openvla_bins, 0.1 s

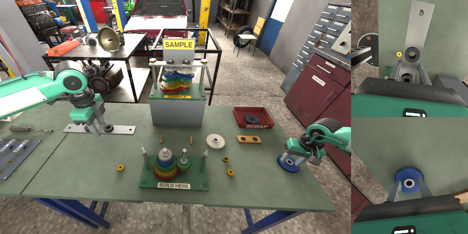R 511 197 630, 0 73 69, -95 -22 24, 46. L -284 43 530, 0 73 68, 4 -68 73, 39. Base. Camera 601, 0 -73 -68

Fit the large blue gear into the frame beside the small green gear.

128 128 128 128 128 128 13 128 128 128 128 128 128 69 128 128 128
